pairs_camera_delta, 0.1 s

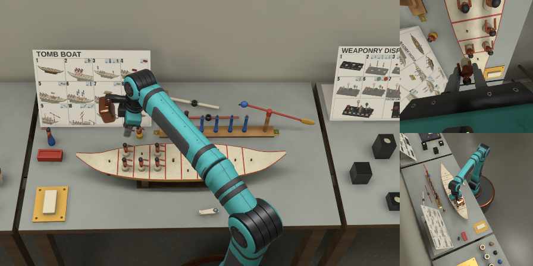R -244 -15 1832, -29 59 76, 12 80 -58, 28. Camera 1696, 5 -59 -81

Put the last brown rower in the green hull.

position x=+41 y=+31 z=+21 rotation rx=-0.1 ry=+1.9 rz=+1.7 grip=-10
